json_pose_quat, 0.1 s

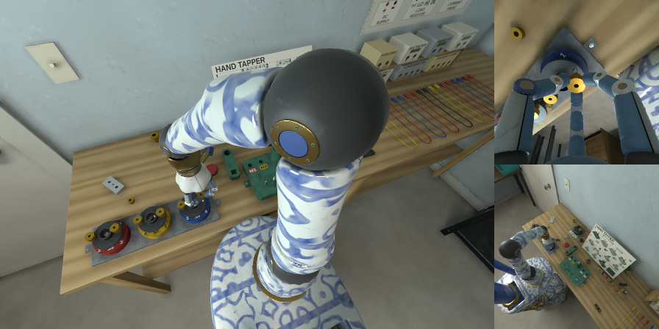R 329 148 100, 1 0 -100, -97 -25 -1, 18, tips 0 -18 145, 15 8 146, -14 8 146. Base. Head -22 55. Camera 7 124 675, 53 -21 -82, -37 -93 0
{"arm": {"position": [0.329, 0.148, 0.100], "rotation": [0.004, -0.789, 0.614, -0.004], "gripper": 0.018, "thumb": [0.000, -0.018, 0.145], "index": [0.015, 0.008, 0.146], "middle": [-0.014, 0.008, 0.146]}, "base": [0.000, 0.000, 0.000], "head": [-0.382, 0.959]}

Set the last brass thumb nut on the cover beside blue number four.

{"arm": {"position": [0.330, 0.148, 0.097], "rotation": [0.005, -0.789, 0.614, -0.003], "gripper": 0.003, "thumb": [0.000, 0.000, 0.135], "index": [-0.010, -0.006, 0.129], "middle": [0.011, -0.005, 0.129]}}
